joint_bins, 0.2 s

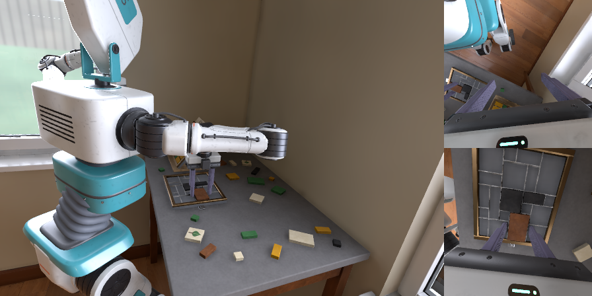R joints 88 51 -101 128 -99 81 24, 343 -184 32, 0 0 -100, 81 -59 0, 60. L joints 125 64 -84 134 128 -105 75, 260 240 272, 0 0 -100, 0 100 0, 128. Torso joints 346. Base. Camera -354 -678 548, 81 48 -35, 54 -84 9

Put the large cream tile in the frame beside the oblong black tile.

133 132 132 130 135 132 125 133 128 128 128 128 128 128 128 255 128 128 128 128
